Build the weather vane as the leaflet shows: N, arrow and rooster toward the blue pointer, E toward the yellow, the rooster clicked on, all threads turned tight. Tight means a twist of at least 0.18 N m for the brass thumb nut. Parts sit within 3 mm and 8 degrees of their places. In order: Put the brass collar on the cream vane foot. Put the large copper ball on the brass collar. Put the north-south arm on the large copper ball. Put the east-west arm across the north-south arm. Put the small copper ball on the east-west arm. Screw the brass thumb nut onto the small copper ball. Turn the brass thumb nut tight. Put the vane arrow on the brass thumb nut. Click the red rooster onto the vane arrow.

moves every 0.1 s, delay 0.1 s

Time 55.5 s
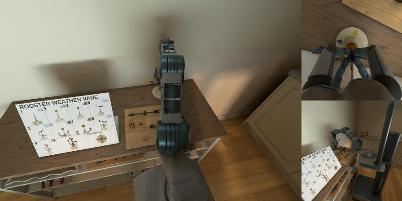C548 R516651429500600500403500523022t500479656i520500656m500520657r480500657e516574358 E487548

Rt500502499i496499498m500496498r503499498
Rt500499500i501500500m500501500r499500500
Rt500497500i503500500m500503500r497500500
Rt500495500i504500500m500505500r496500500
Rm500504500
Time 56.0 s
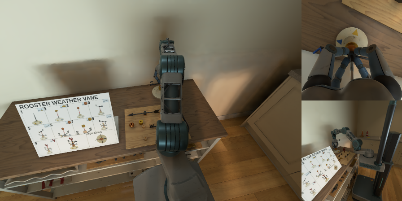C548 R516651429500600500403500523028t500476657i523500657m500523657r477500657e516574358 E487548

hold
Ri502500500m500502500r497500500
Ri503500500m500502500r497500500
Rt500499500m500502500
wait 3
R500495500
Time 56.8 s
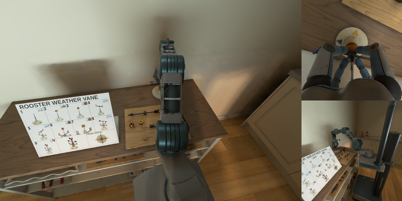C548 R516652429500600500403500523037t500472657i528500657m500528657r472500657e516574358 E487548

R500489500
R500479500
R500469500
R500457500
R500452499t500496500i504500500m500504500r496500500
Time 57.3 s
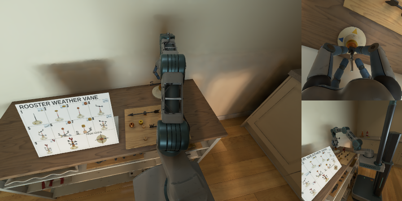C548 R516638429500600500403500523037t500472657i528500657m500528657r472500657e517571357 E487548

R500464491502499500500e491492488
R500481483505498500500r497500500e483484474
R499490478506497500500e485479466
R501492477507497500500e489476463
R502497472512495500500e486470449
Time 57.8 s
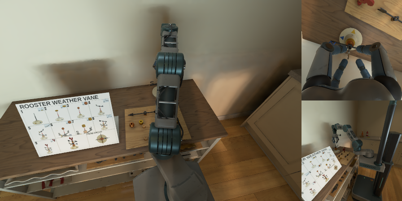C548 R517626420499599511402497518044t500468657i532500657m500532657r469500657e512562343 E487548

R500502466518492500500
R499505458521489499500
R501510452521485497500
R501515447515481494500
R499517445504478492500
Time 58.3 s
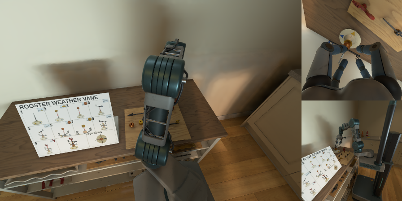C548 R517630399496591542400498493044t500468657i532500657m500532657r468500657e503549306 E487548

R500520448494477490500
R501522451486476490500
R501524451481476491500
R501527453478477492500
R500531456479479494500
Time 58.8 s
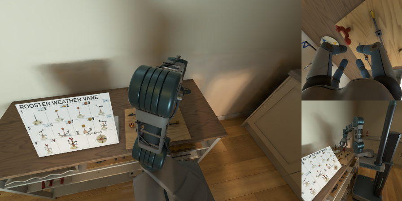C548 R518642372497598519413507451044t500468657i532500657m500532657r468500657e500547298 E487548

R500535459483483496500
R500538463488487497500
R500540470492492498500
R500537480
R500528490498499500500e502505514
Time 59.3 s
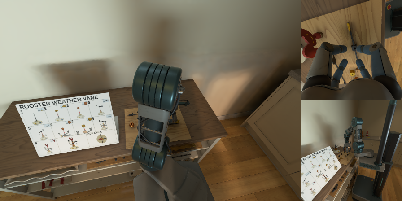C548 R519664354500600500426500433044t500468657i532500657m500532657r468500657e502548303 E487548

R501517496
R500507498
hold
R500500500
hold
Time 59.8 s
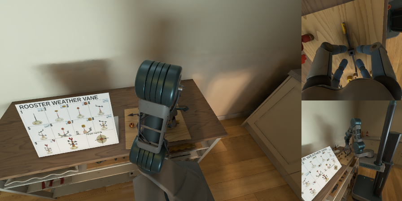C548 R519667353500600499426500433044t500468657i532500657m500532657r468500657e502550306 E487548

hold
hold
hold
R500504501
R499509501501501500500
R499512501
